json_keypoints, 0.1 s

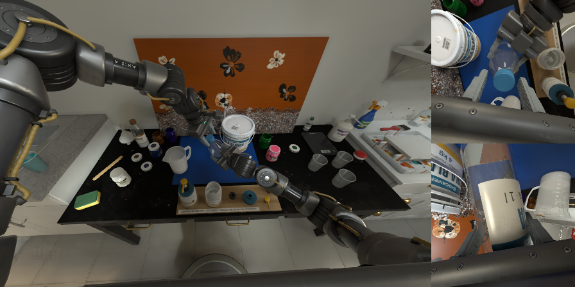R 608 -43 191, 77 45 -45, -61 70 -36, 70. L 582 -2 319, 15 -34 -93, -85 43 -29, 55. Base. Head -3 46. Camera 131 -4 749, 69 -4 -72, -5 -100 0
{"right": {"points": [514.8, -96.2, 245.1, 635.4, -74.4, 207.3, 579.9, -10.7, 175.0]}, "left": {"points": [564.9, 38.8, 430.4, 550.2, 14.0, 308.0, 614.4, -18.5, 330.0]}, "base": [0.0, 0.0, 0.000], "head": [-0.052, 0.803]}

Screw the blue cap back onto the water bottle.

{"right": {"points": [514.1, -96.2, 246.1, 634.0, -73.6, 208.0, 580.0, -11.8, 176.3]}, "left": {"points": [564.2, 39.1, 430.8, 549.7, 14.2, 308.4, 613.8, -18.3, 330.5]}}
